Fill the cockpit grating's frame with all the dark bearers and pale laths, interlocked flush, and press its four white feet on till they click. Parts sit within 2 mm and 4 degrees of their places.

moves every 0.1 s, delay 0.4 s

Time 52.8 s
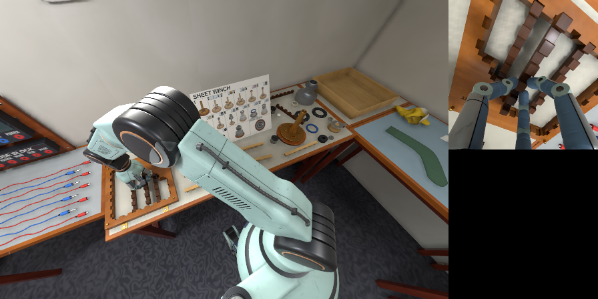C556 R409660315503600500408503461016t500483647i513508647m487508647e474547292

R502504499
R500504499
R500503500500501499500
R500502501t500508497i497495498m503494498
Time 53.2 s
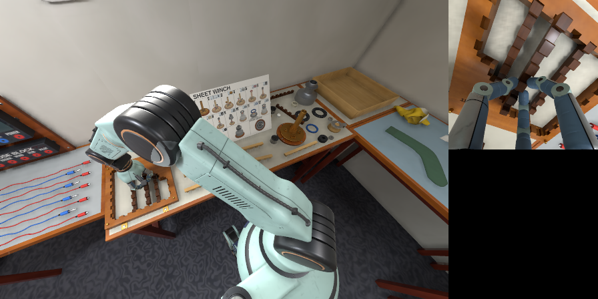C556 R409661315500600499408500462016t500483647i513508647m487508647e475546293

R500502500
R499502499
R500502499
R501503500
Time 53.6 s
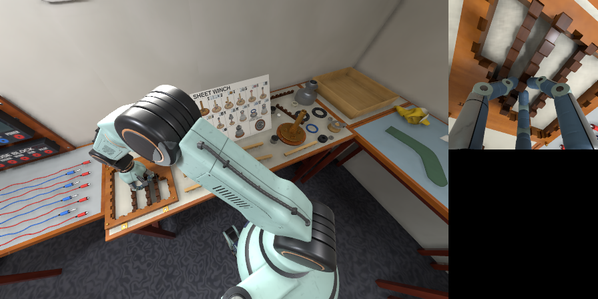C556 R409662315501600498407500462016t500483647i513508647m487508647e474547293

R501503500
R500504500
hold
hold
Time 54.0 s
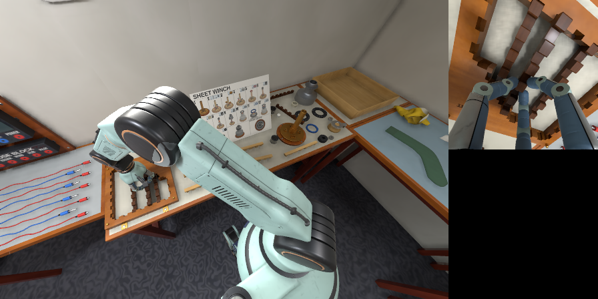C556 R409663314501600499407500462016t500483647i513508647m487508647e474548293

hold
R500504500
R500508500t500506497i498496498m503496498
R500506501t500502499i499499499m501499499
